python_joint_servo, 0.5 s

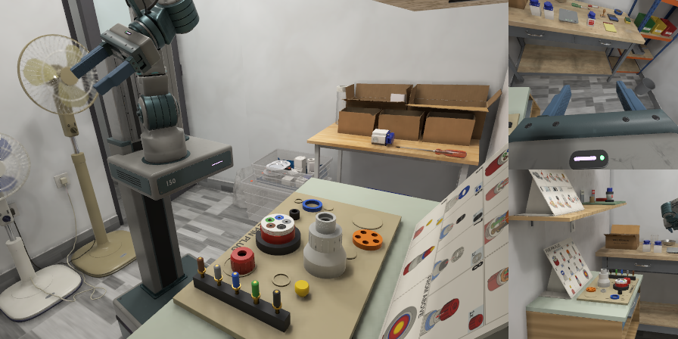R joints 20 -1 0 117 -66 69 -92, 367 -311 351, -15 -85 -50, -95 -2 31, 76. Torso joints 535. Camera 980 -553 394, -63 68 -38, 75 66 -6
arm.servo_j([0.347, -0.017, 0.005, 2.048, -1.144, 1.212, -1.604])
arm.gripper.move(0.076)
torso.move(0.535)

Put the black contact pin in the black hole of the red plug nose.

arm.servo_j([0.302, 0.211, 0.037, 1.917, -1.179, 1.080, -1.474])
arm.gripper.move(0.064)
